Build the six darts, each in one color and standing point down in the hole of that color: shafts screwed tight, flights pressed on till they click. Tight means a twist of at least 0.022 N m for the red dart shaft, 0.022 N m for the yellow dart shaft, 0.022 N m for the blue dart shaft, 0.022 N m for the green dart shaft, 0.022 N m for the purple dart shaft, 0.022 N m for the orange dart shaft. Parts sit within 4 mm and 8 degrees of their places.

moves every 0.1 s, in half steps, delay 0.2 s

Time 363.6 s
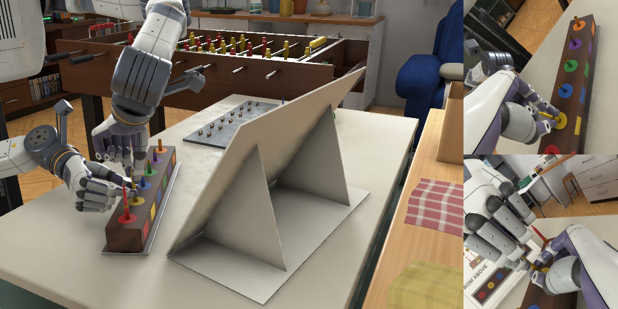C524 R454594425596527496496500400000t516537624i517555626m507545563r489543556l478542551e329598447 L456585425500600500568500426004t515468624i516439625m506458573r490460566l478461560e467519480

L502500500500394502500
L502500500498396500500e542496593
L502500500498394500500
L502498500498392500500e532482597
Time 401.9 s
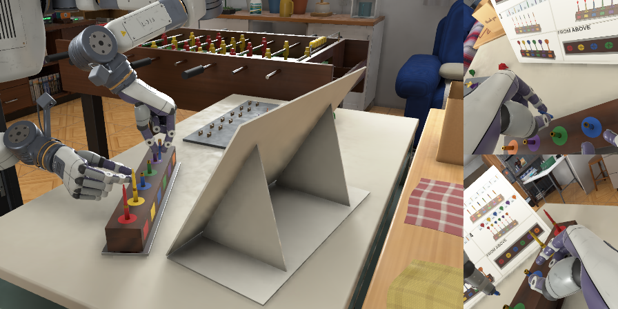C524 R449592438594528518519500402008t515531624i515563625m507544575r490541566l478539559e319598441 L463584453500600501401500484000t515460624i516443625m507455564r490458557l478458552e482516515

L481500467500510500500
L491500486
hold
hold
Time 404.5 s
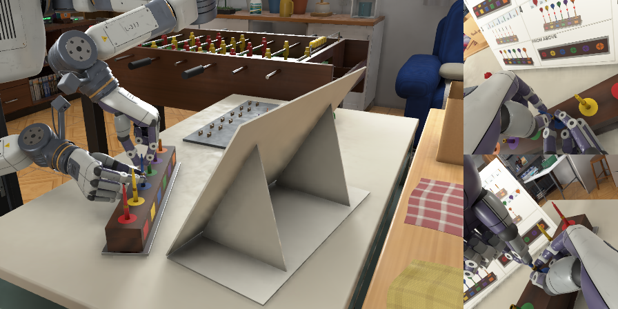C524 R455594440594528518519500402000t515536624i516556626m506544574r490540566l479539559e325599443 L457585440500600499400500495000t515460624i516443625m507455564r490458557l478458552e479517503

Rt501509498i501494498m500500497r500500497l500500497
Ri501494498
Rm500500497r500500497l501500497
Rm500500497r500500497
Rm500500497l501501498
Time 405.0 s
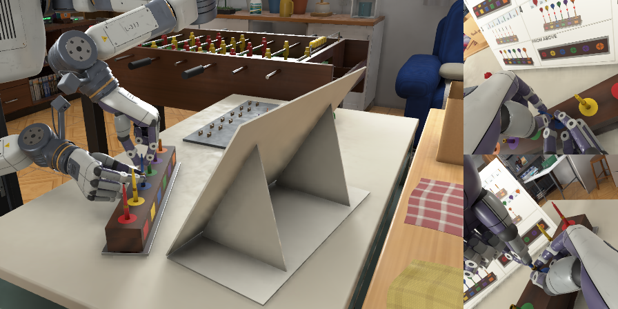C524 R455594440594528518519500402000t515537624i516556625m507544572r490540564l479539557e325599443 L457585440500600499400500495000t514460624i516443625m507455564r490458557l478458552e479517503

Rm500500497r500500497l500500498
hold
Rm500500497r500501497l500501498
L500504500500506500500
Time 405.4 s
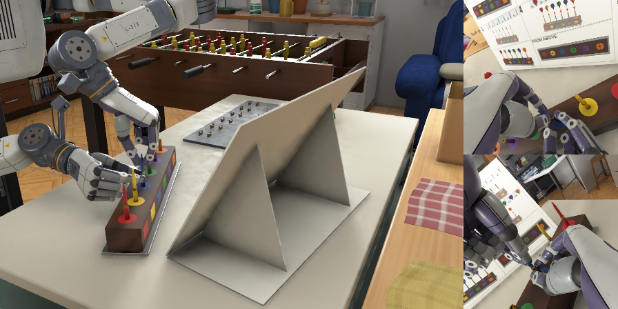C524 R455594440594528518519500402000t515537624i516555625m507544568r490540560l479539554e325599443 L457585440500600499400500495000t514460624i516443625m507455564r490458557l478458552e479517503

L500504500500544500500
Rm500500498r500501499l500501499 L500502500500588500500t501494498e520470567
L502502502500612500500
L502502502500616500500e517466603
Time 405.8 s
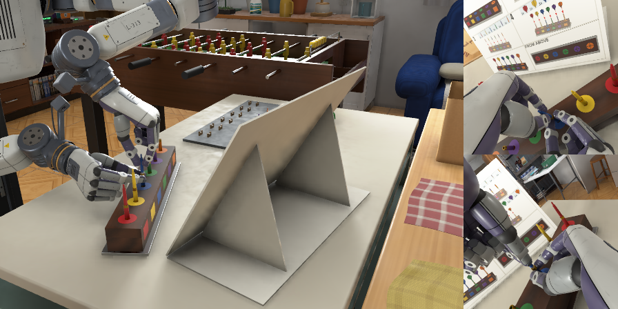C524 R455594439594528518519500402000t515537624i516555625m507544566r490541558l479541553e325599443 L456585440500600500401500515000t514460624i516443625m507455564r490458557l478458552e480516506

L502502500500618500500
L500502500500616500500e505468593
L500502500498608500500
L500504500498600502500e494442530
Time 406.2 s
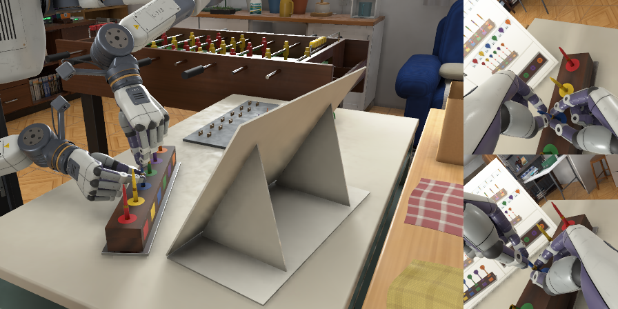C524 R455594439594528518519500402000t515537624i516556625m507544564r490542558l479541552e325599443 L457585440500600501444499583000t515460624i516443625m507455564r490458557l478458552e484509525

L500502498498584502500e488422492
L502500498498562500500
L502500498498544500500
L504500499498536500500t502495499i501505499e492476483
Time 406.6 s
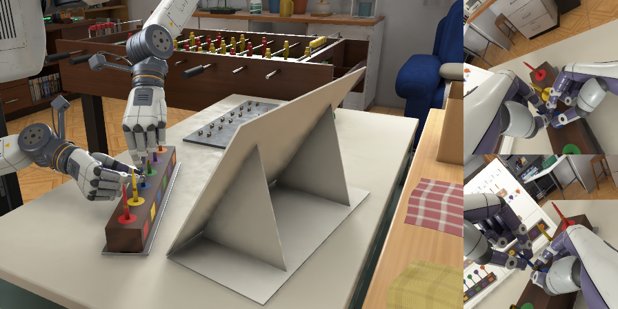C524 R455594440594528518519500402000t515537624i516556625m507544564r490542558l479541552e325598443 L456586440500600501506499600000t514460624i516444625m507455564r490458557l478458552e482497532

L504500497500536500500t502497499i501504499m500501501r500500501l501501501e506522507
L502500498500538500500t501496499m500501502r500500502l501501502
L500500500500548500500m500501503
R500500500 L500502500500560500500i500503499r500500502
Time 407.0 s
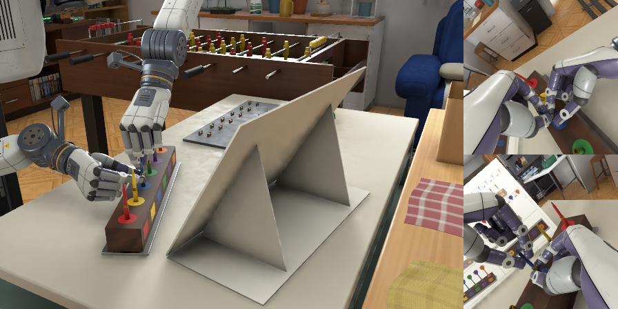C524 R455594439594528518519500402000t515537624i516556625m507544564r490542558l479541552e325599443 L457586440500600500532500595000t516460624i516444625m507456565r490458558l478459552e481492529

L498500500500570500500
L498500498500578500500
L498502498500596500500i501505499e500548441
L498502498500610500500t500494498i501505498
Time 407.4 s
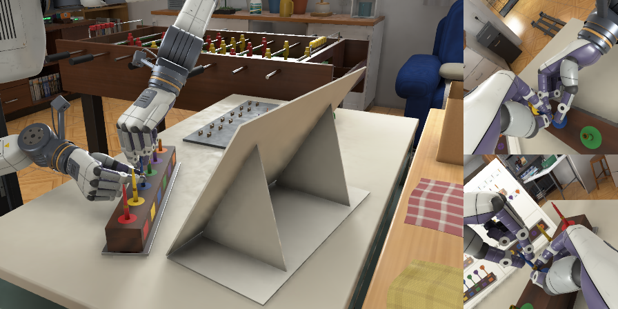C524 R455594439594528518519500402000t515537624i516556625m507544564r490542558l479541552e325599443 L457585440501600500569500573000t516460624i516443625m507456567r490458560l479459554e484507531

L498500498500616500500i501506498m500500499r500500499e488518400
L498502498500616500500t500493498i501506498l500500499
L500500498502614500500m500499498r500500498e473502399
Re501494494 L498500500502614498500
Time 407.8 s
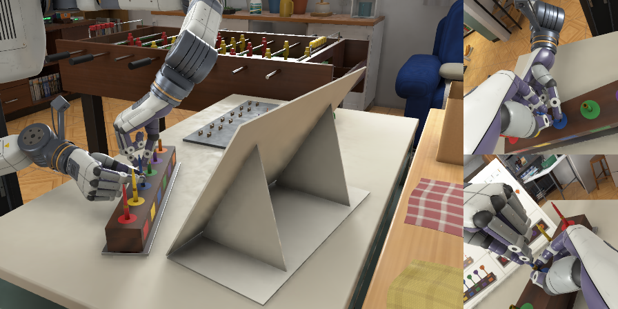C524 R455594439594528518519500402000t515537624i516556625m507544564r490542558l479541552e325599443 L456585440500600499600500504000t516460624i516444625m507456567r490458560l479459554e483515517

R502500500 L498500500502618498500l500499499e466488407
Re503504495 L498502500502618498500
L500500500501616496500
L500500502501600496500
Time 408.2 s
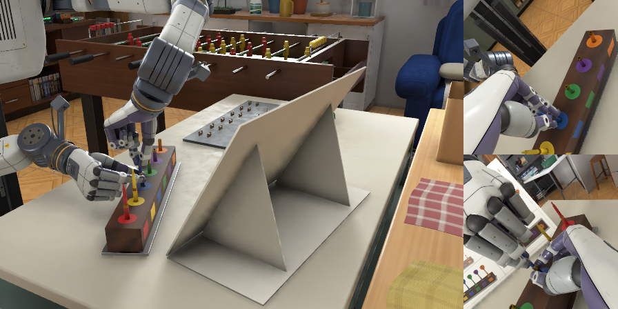C524 R455594440594528518519500402000t515537624i516556625m507544564r490542558l479541552e325599442 L456585440499600499571500430000t516461625i517445625m507455565r490458558l478459553e477515498

L500502502502558498500
L502502500502520498500
L502502500
hold
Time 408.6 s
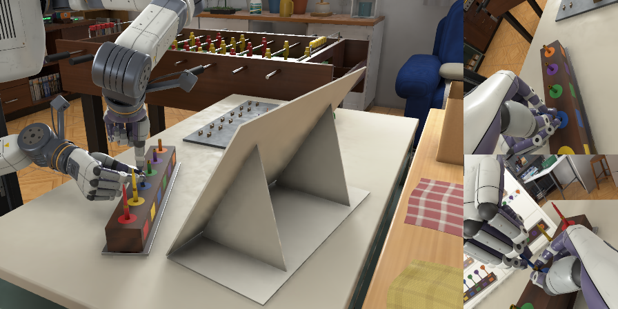C524 R455594440594528518519500402000t515537624i516555625m507544564r490542558l479541552e325598442 L456585440499600500524500403000t517461625i517445625m507455565r490458558l478458553e473513489

Lt499495498i500503499
Lt500499500i500501500
Lt500502500i500498500
Lt500504500i500496500
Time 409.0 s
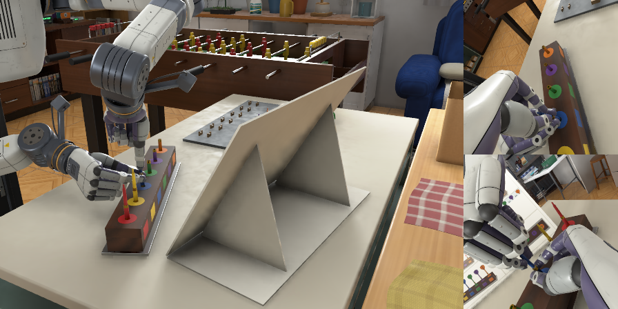C524 R455594440594528518519500402000t515537624i516555625m507544564r490542558l479541552e325598442 L456586440500600500523500403000t516461625i516445625m507455565r490458558l478458553e473513489

Lt500504500i500495500
Li500497500
Li499500500
Lt500502500i500501500m500500501r500500501l500501501
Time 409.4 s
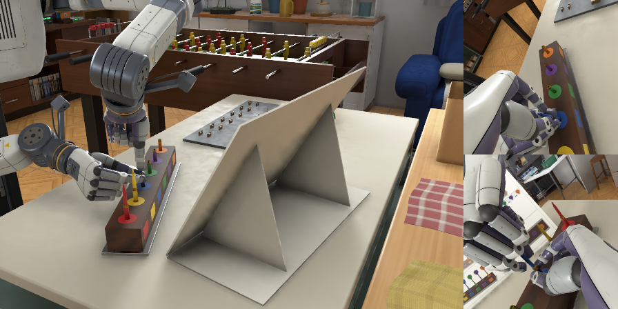C524 R455594439594528518519500402000t515537624i516556625m507544564r490542558l479541552e325598442 L456586440500600500523500403003t516465625i517441625m507455565r490458558l478458553e473513489

L500500500500484500500i499500500m500499503r500501504l500502503
Rt502508497r499501499e502500500 L500500500498440500500t499501499m500501506l500501503e513506522
L502500500498402500500i499499500r500500504l500500503
L502500500500386500500m499501503r500499503l500500503e529512561
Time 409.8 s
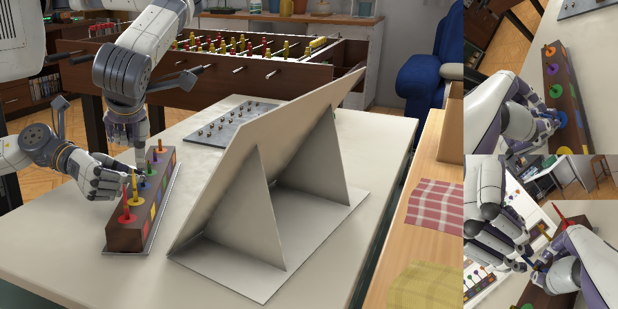C524 R455594439594528518519500402000t515537624i516556625m507544564r490542558l479541552e325598442 L456586440500600500531500405005t516467625i516441625m507455567r490459560l478460554e473513489

L502500500500382500500m499500502r500500502l500500502
L500500498500382500500m499500502r500500502e532506587
L500500500498384502500m500500502l501500501
Re500502500 L502500500498384502500m500500502r500500502e525492603
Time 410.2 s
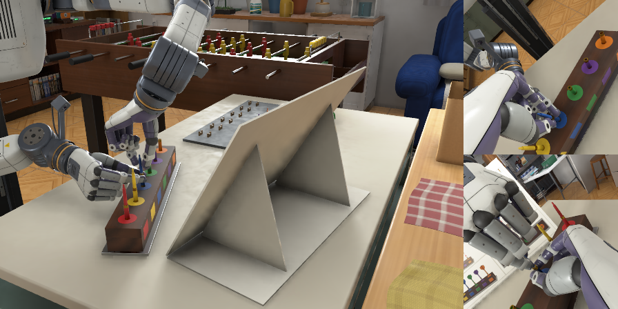C524 R455594439594528518519500402000t515537624i516556625m507544564r490542557l478541552e325598442 L456586440501600500590499456004t515467624i516440625m506456572r490459564l478460558e478515500

L502500502498384500500r500501501
L502500500498382500500r500501501l500501501e512474600
L500498500498388500500
L500498500498404500500e500450561
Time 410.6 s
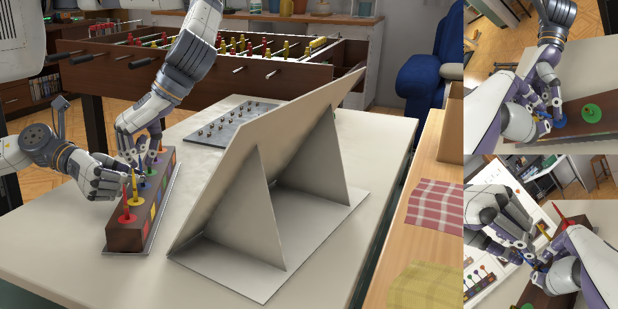C524 R455594439594528518519500402000t515537624i516556625m507544564r490542557l478541552e325599442 L457586440501600501593499537004t515467624i516440625m506456574r490459566l479460558e483514520

L498500500498416500500
L498500500498428500500e490418502
L498498500498444500500
L498498500498456500500
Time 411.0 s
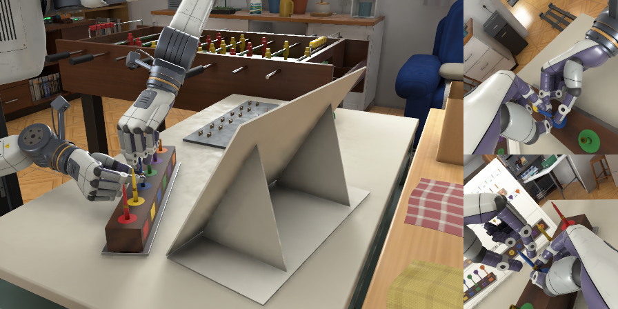C524 R455594439594528518519500402000t515537624i516556625m507544564r490542557l478541552e326599442 L457586440500600501550499587004t515467624i516440625m506456574r490460566l478461559e483505532

L498502502500464500500e485448477
L500500502500464502500e496488499
L500500500500464502500
L502500500500460500500
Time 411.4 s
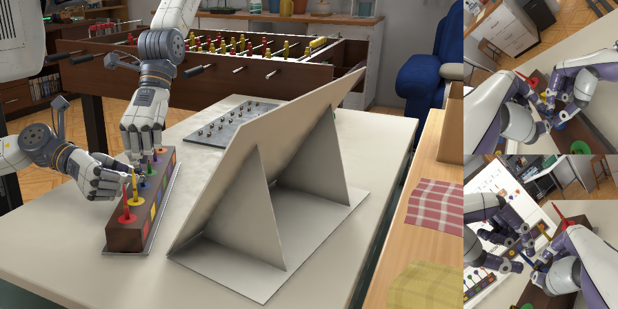C524 R455594439594528518519500402000t515537624i516556625m507544564r490542557l478541552e326598442 L456586440500600500521500598004t515467624i516440625m506456574r490460566l478461559e481490527

L500502500500444500500
L500500500500424500500e513564512
L502498500500408498500
L502498498500396498500e503542444
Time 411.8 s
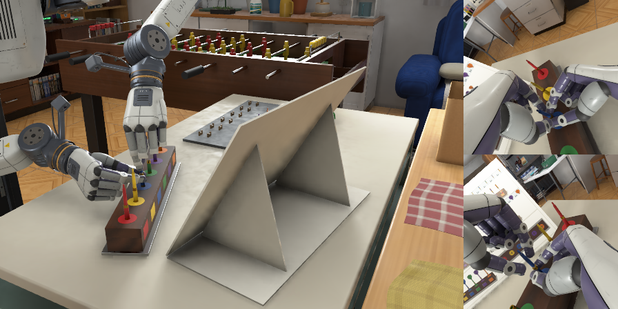C524 R455594439594528518519500402000t515537624i516556625m507544564r490542557l478541552e326599442 L456586440499600500487500599004t515467624i516440625m506456574r490460566l478461559e483499532

L500500498500388500500
L498500498500384500500e489532396
Rt501507498 L498502500502382500500e481528388
L498502500502384500500
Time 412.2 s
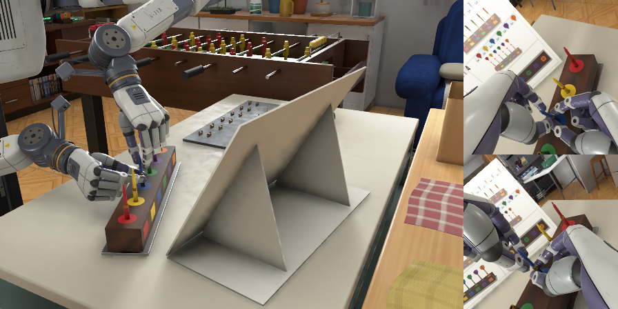C524 R455594439594528518519500402000t515537624i516556625m507544564r490542557l478541552e326599442 L457585440499600499423500564004t515467624i516440625m506456574r490460566l478461559e483508524

L496502501504382499500e471524402
Re500502500 L496502501504384499500e463484401
L496500501504400499500e465456417
L498498500502442500500
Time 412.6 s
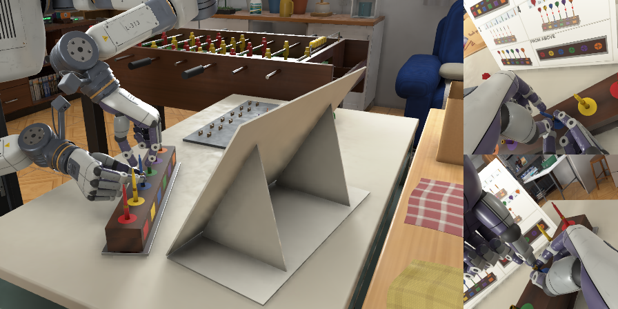C524 R455594439594528518519500402000t515537624i516556625m507544564r490542557l478541552e325598442 L457586440500600499401499486004t515467624i516440625m506456574r490460566l478461559e479515503

hold
hold
hold
R500500500
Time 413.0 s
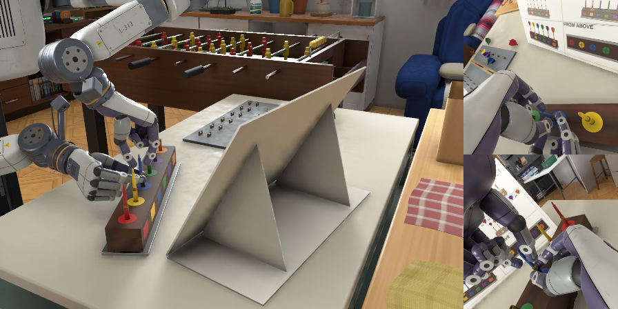C524 R455594439594528518519500402000t515537624i516556625m507544564r490542557l478541552e325598442 L456586440500600499412500452004t515467624i516440625m506456574r490460566l478461559e475510493

L502500498
R500500502 L502500500500498500500
hold
hold
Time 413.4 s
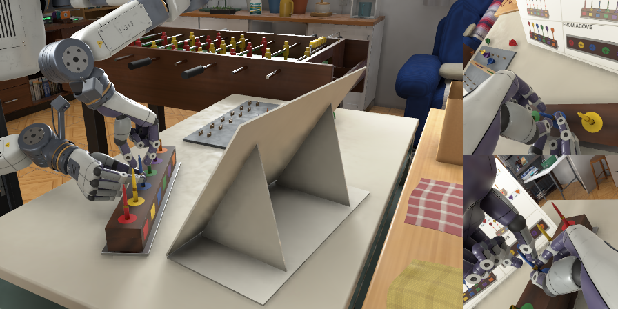C524 R455594439594528518519500402000t515537624i516556625m507544564r490542557l478541552e325598442 L456586440500600500412500453004t515467624i516440625m506456574r490460566l478461559e475509493

hold
Lt500496500i501504500
hold
hold
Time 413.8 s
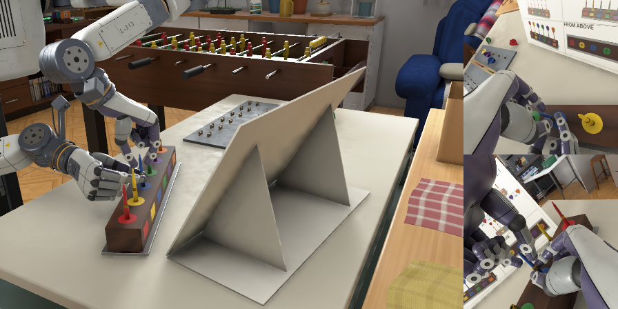C524 R455594440594528518519500402000t515537624i516556625m507544564r490542557l478541552e325598442 L457586440500600500412500452004t515467624i516440625m506456574r490460566l478461559e475510493

Lt500496500i500504500
Li500504500
Lt499500500i500504500
Lt500498499i500502499
